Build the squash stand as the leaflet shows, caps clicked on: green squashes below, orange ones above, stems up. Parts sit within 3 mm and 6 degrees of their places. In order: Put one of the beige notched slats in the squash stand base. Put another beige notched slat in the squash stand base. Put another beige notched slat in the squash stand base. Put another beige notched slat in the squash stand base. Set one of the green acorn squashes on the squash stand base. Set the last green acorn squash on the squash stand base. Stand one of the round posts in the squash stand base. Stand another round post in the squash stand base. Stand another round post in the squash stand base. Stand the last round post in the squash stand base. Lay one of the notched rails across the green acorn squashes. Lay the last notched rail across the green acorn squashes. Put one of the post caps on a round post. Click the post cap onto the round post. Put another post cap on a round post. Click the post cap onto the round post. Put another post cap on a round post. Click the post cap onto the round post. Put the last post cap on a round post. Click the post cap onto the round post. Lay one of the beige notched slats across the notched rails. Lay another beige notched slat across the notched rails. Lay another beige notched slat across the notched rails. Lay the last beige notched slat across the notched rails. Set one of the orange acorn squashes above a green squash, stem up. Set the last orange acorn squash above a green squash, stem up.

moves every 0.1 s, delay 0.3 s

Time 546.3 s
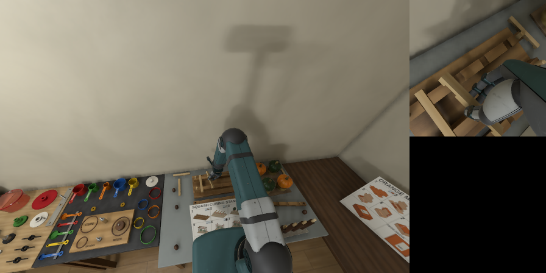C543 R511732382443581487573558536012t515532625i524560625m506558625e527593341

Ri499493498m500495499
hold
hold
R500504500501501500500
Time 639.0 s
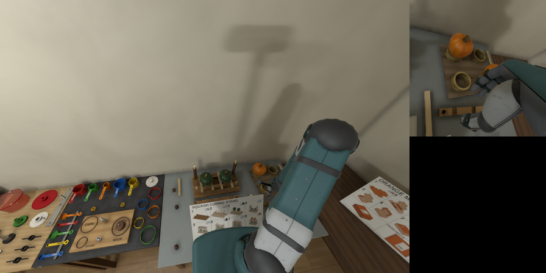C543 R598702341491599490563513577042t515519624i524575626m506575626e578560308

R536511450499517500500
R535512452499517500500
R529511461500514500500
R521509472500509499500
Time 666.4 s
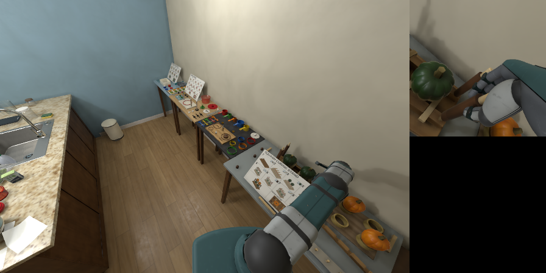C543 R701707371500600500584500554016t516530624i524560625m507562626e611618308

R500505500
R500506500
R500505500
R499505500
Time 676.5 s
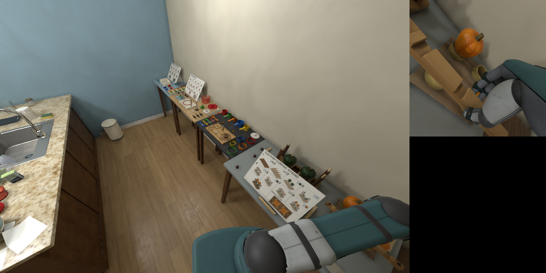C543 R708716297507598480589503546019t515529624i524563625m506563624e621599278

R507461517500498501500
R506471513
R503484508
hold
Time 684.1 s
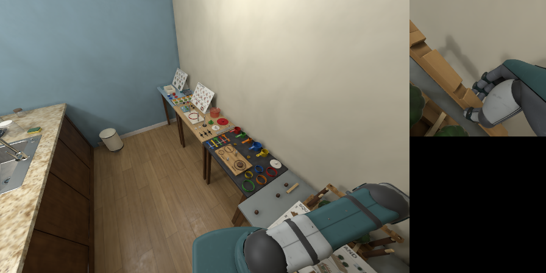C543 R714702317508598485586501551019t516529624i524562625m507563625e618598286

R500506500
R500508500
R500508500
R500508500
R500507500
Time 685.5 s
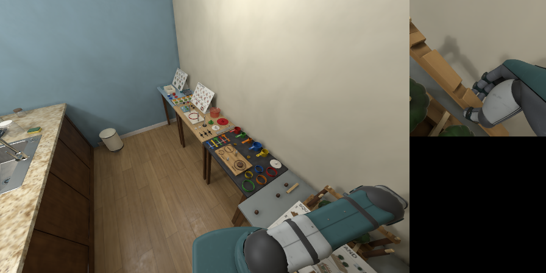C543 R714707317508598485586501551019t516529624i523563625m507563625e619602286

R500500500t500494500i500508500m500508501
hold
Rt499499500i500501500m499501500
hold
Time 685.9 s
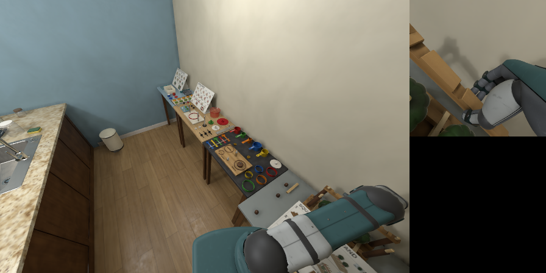C543 R714707317508598485586501551027t516525624i523567625m507567625e619602286

hold
Rt500501500
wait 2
R500494500
R500489500
R500484500
R499483499
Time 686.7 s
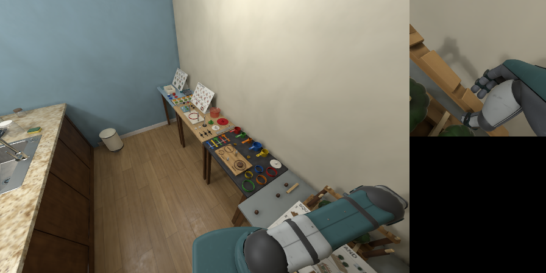C543 R714707317508598485586501551038t515521624i524573625m506573625e619602286

R499484499497497500500
R499489499494493500500
R500493498491489501500
R500495497489486501500
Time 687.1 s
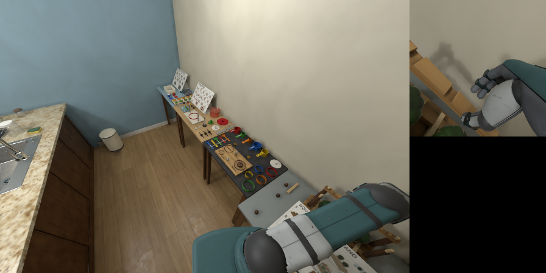C543 R714701317509598484586501551038t515521624i524573625m506573625e618598286

R499496496488485501500
R499496495489485501500t500499500i500501500m500501500
R499497494489485501500
R499498493489484501500t500498500i500502500m500502500
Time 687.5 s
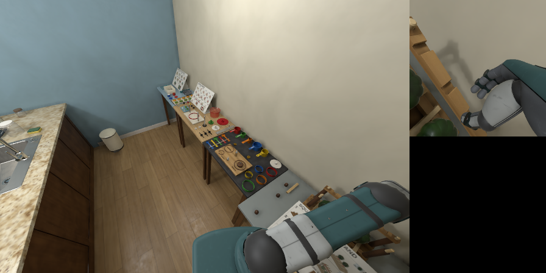C543 R714698316512596473576509565038t515521624i524573625m506573625e618596286

R499498492489484502500
R499498492489485502500t500497500i500502500m500502500
R498499491490484502500t500498500
R498499491490484502500t500498500i500502500m500502500
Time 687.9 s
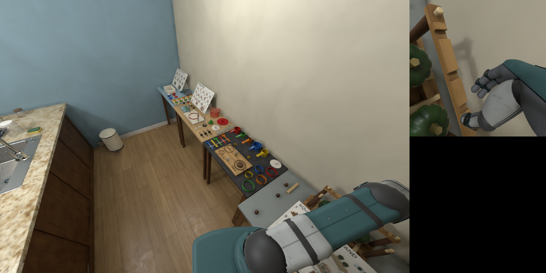C543 R714696313518590461559522578040t515520624i524575626m506575625e618596286

R499499491491484502500
R499500491491484502500t500498500i500502500m500502500
R499501490491484502500t500498500
R499501490491484502500t500497500i500502500m500502500
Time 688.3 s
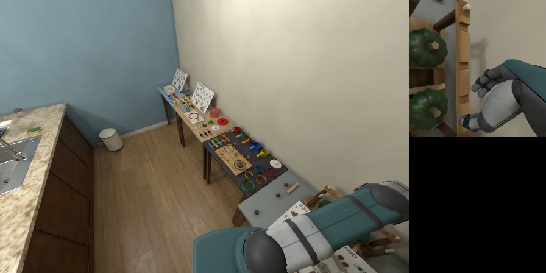C543 R714695309525584453539536585045t515517624i524577626m506577625e618597285

R499502490491483502500
R498502490492483502500t500498500i500502500m500502500
R498503490492483503500
R498504491492483503500
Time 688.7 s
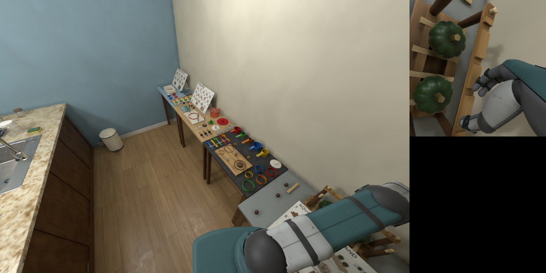C543 R714696305535579449517548586049t515515624i524579625m506579625e619598285

R499505491493483503500
R499506491493484503500
R499508491493484503500
R499509493494485503500
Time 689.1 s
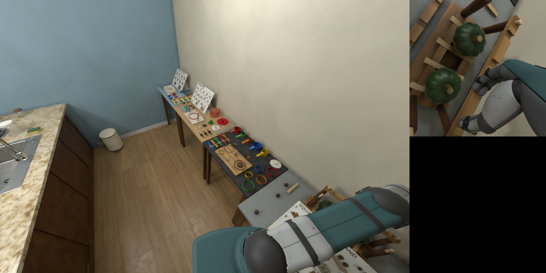C543 R713697301545574450493558581052t515514624i524580625m506580625e619599284

R499512495496489502500
R500514497498494501500
R500509498
hold
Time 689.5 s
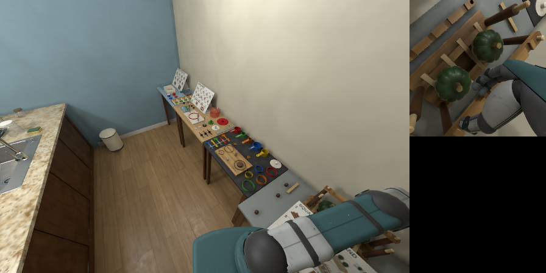C543 R713701298552572455473565572052t515514624i524580625m506580625e620602283

hold
hold
R500500500
R500502500
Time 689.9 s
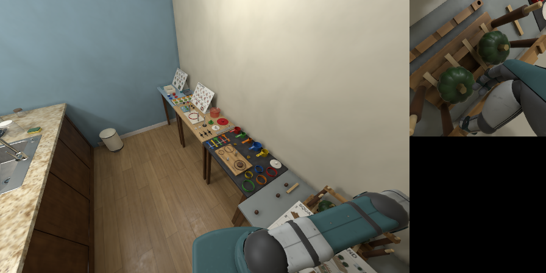C543 R713704297554572456470565570052t515514624i524580625m506580625e621605283

R499504499
R499505500
R500504500500499500500
R500504500
R500505500500500500500
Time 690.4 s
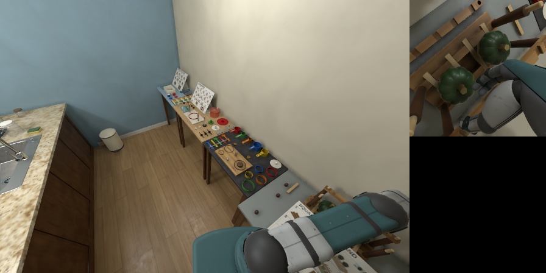C543 R713704297553572456471565570052t515514624i524580625m506580625e621605283

R500505500
R500504500
R500504500
R500504500
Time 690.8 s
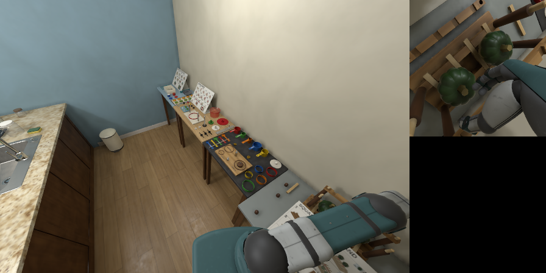C543 R713706297554572456470565570052t515514624i524580625m506580625e621607283

R500504500
R500505500
R499505500
R499505500
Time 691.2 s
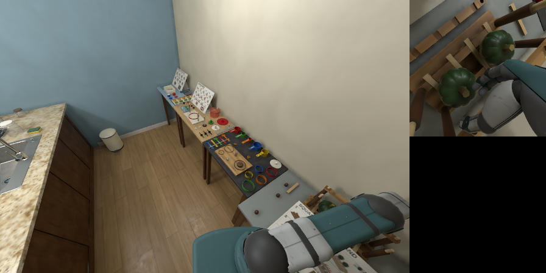C543 R713708297554572456470565570052t515514624i524580625m506580625e621608283

R500504500
R500504500
R500504500
R500504500
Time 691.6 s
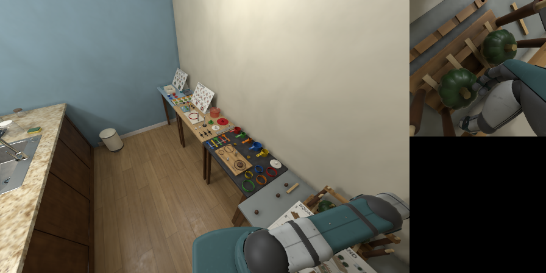C543 R713710297554572456470565570052t515514624i524580625m506580625e622610283

R500505500
R500505500
R500503499
R501501497
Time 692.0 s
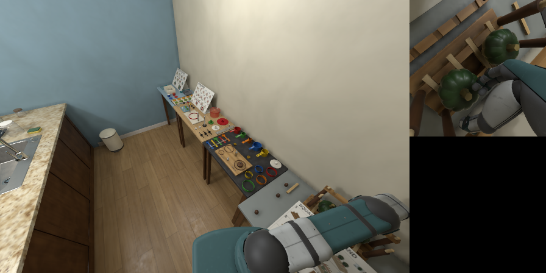C543 R713712297554572456470565570052t515514624i524580625m506580625e622611283

R501500496500501500500
R501500496
R502499496
R502499496500501500500
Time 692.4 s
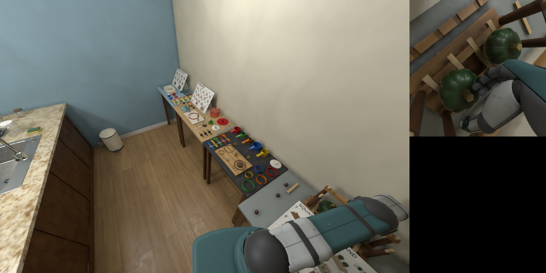C543 R713714297554572456470565570052t515514624i524580625m506580625e622613282

R502500496
R502500496
R502500495
R501500495500501500500
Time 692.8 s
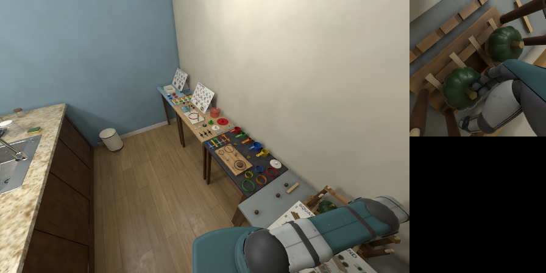C543 R714713295553572455471565570052t515514624i524580625m506580625e622613282

R501500497
hold
hold
R500494500i500499500
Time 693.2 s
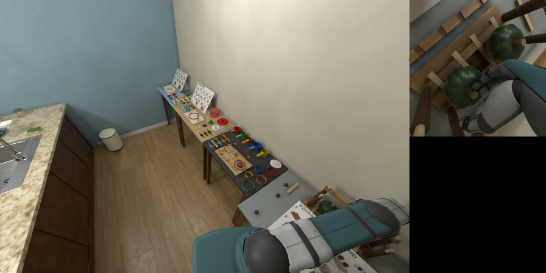C543 R715713293553572455471565570052t515514624i524581625m506580625e623614281

R499487501
R499483502
R499484502
R499485501500499500500
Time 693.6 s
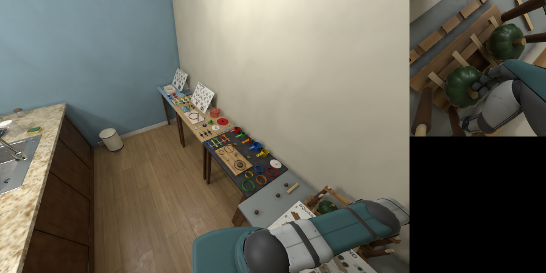C543 R715713293552572454472565570052t515514624i524581625m506580625e622613281

R499486501
R499490501
hold
hold
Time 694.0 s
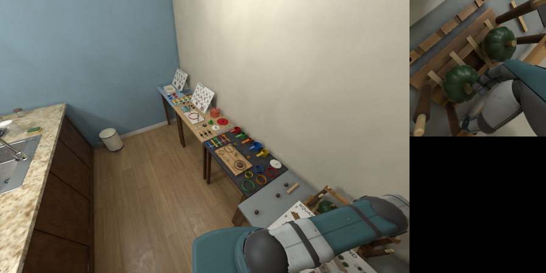C543 R714706294553572455472565570052t515514624i524580626m506580625e622607281

R501500500
hold
hold
R499491500
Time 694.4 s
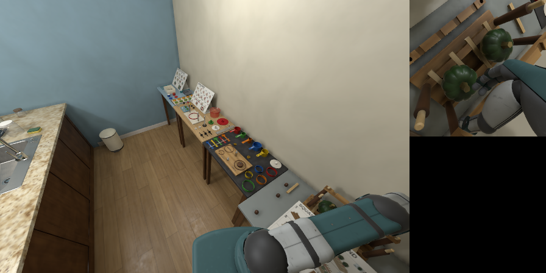C543 R714704294553572455471565570052t515514624i524580626m506580625e621605281

R500481500t500503500i500496500m500496500
R500468500t501507500i500497500m500497500
R499461500t500503500i500497500m500497500
R500462500t501506499i500497499m500497499
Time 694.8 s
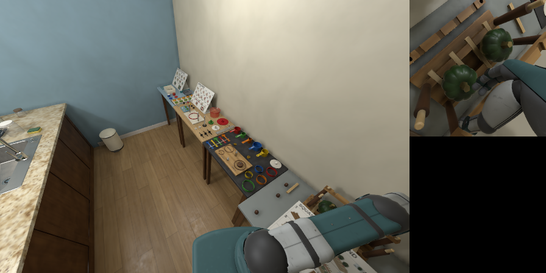C543 R714702294553572455471565570052t515514624i524580626m506580625e621604281

R500470500t500499500i500499500m500499500
R500484499t500499500
R500495499
hold
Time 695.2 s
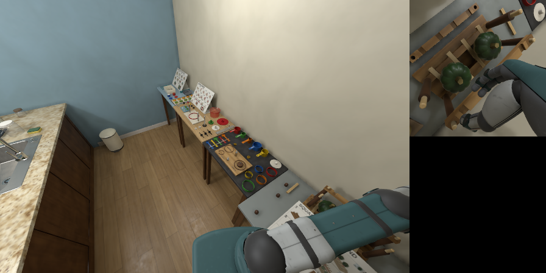C543 R714688294553572455471565570043t515519624i524576625m506576625e619595281

hold
B499500499
B491500489
B477501474
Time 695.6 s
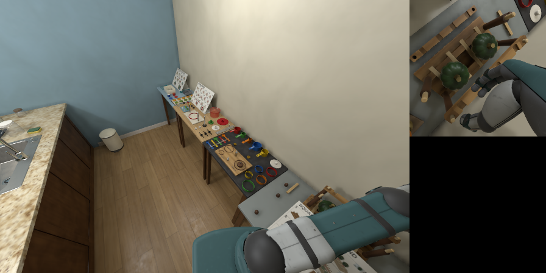C543 R714684294553572455471565570044t515518624i524576626m506576625e618592280

R501499496 B467501464
R501499494 B467501468
B479500481
B498500489
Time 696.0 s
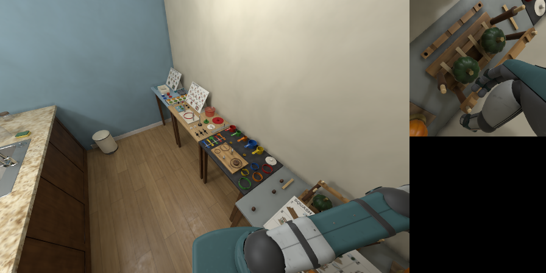C544 R714684293553572454471566570044t515518624i524576626m506576625e618592282

R498500508 B518499481
R500500504 B531499463
B533498457
B524499468
